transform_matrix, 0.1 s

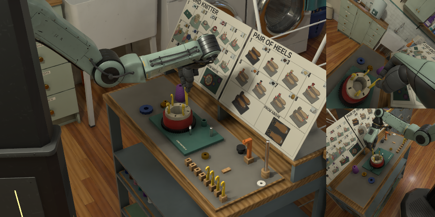R 396 -492 179, 5 2 -100, 92 39 5, 0, tips 20 47 148, 22 66 150, 8 54 76, -14 52 67. Base. Camera -1246 -460 1202, 83 3 -56, 0 -100 -5
matrix: -0.390 0.920 0.050 0.396 0.921 0.389 0.023 -0.492 0.002 0.055 -0.998 0.179; gripper: 0.000; thumb: 0.020 0.047 0.148; index: 0.022 0.066 0.150; middle: 0.008 0.054 0.076; ring: -0.014 0.052 0.067
base: 0.000 0.000 0.000

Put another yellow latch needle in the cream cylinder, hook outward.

matrix: -0.403 0.911 0.081 0.395 0.915 0.401 0.048 -0.492 0.011 0.094 -0.996 0.174; thumb: 0.021 0.057 0.145; index: 0.024 0.056 0.146
